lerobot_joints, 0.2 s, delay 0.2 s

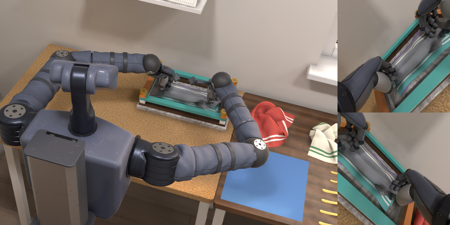R joints 70 54 -67 93 -119 62 -153, 638 -277 838, 4 0 -100, 98 21 4, 11, tips 15 33 123, 21 58 125, 4 59 125, -13 60 122, -29 64 111. L joints 88 5 -92 73 55 -67 62, 635 -88 838, 3 1 -100, -97 25 -3, 9, tips 15 -35 123, 21 -58 126, 3 -59 125, -13 -62 123, -29 -63 110. Torso joints 557. Base. Camera -839 -427 2144, 71 15 -69, 28 -96 8
{"right_j1.pos": 70.0, "right_j2.pos": 53.5, "right_j3.pos": -66.7, "right_j4.pos": 92.8, "right_j5.pos": -118.6, "right_j6.pos": 62.0, "right_j7.pos": -152.9, "right_grip.pos": 11, "right_thumb_x.pos": 15.2, "right_thumb_y.pos": 33.1, "right_thumb_z.pos": 122.9, "right_index_x.pos": 21.0, "right_index_y.pos": 58.5, "right_index_z.pos": 124.9, "right_middle_x.pos": 4.3, "right_middle_y.pos": 59.5, "right_middle_z.pos": 125.1, "right_ring_x.pos": -13.1, "right_ring_y.pos": 60.2, "right_ring_z.pos": 121.9, "right_little_x.pos": -29.2, "right_little_y.pos": 63.6, "right_little_z.pos": 110.6, "left_j1.pos": 87.9, "left_j2.pos": 4.7, "left_j3.pos": -91.9, "left_j4.pos": 73.3, "left_j5.pos": 54.7, "left_j6.pos": -67.1, "left_j7.pos": 62.0, "left_grip.pos": 9, "left_thumb_x.pos": 15.1, "left_thumb_y.pos": -35.0, "left_thumb_z.pos": 122.7, "left_index_x.pos": 21.0, "left_index_y.pos": -58.2, "left_index_z.pos": 125.6, "left_middle_x.pos": 3.4, "left_middle_y.pos": -59.1, "left_middle_z.pos": 125.5, "left_ring_x.pos": -13.3, "left_ring_y.pos": -61.9, "left_ring_z.pos": 122.6, "left_little_x.pos": -28.7, "left_little_y.pos": -63.3, "left_little_z.pos": 110.0, "t1.pos": 557.2, "forward.pos": 0.0, "left.pos": 0.0, "turn_left.pos": 0.0}

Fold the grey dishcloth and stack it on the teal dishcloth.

{"right_j1.pos": 70.4, "right_j2.pos": 53.7, "right_j3.pos": -66.8, "right_j4.pos": 93.3, "right_j5.pos": -118.6, "right_j6.pos": 62.9, "right_j7.pos": -152.8, "right_grip.pos": 31, "right_thumb_x.pos": 15.2, "right_thumb_y.pos": 24.5, "right_thumb_z.pos": 124.1, "right_index_x.pos": 21.0, "right_index_y.pos": 68.7, "right_index_z.pos": 125.6, "right_middle_x.pos": 4.3, "right_middle_y.pos": 68.9, "right_middle_z.pos": 125.6, "right_ring_x.pos": -12.2, "right_ring_y.pos": 69.1, "right_ring_z.pos": 121.8, "right_little_x.pos": -28.1, "right_little_y.pos": 70.1, "right_little_z.pos": 110.1, "left_j1.pos": 87.9, "left_j2.pos": 5.3, "left_j3.pos": -91.6, "left_j4.pos": 74.6, "left_j5.pos": 54.4, "left_j6.pos": -67.2, "left_j7.pos": 62.7, "left_grip.pos": 30, "left_thumb_x.pos": 14.9, "left_thumb_y.pos": -24.8, "left_thumb_z.pos": 124.1, "left_index_x.pos": 20.6, "left_index_y.pos": -68.9, "left_index_z.pos": 125.4, "left_middle_x.pos": 4.5, "left_middle_y.pos": -69.2, "left_middle_z.pos": 125.0, "left_ring_x.pos": -12.5, "left_ring_y.pos": -68.4, "left_ring_z.pos": 121.5, "left_little_x.pos": -27.5, "left_little_y.pos": -70.9, "left_little_z.pos": 108.8, "t1.pos": 557.2, "forward.pos": -0.1, "left.pos": 0.0, "turn_left.pos": 0.0}
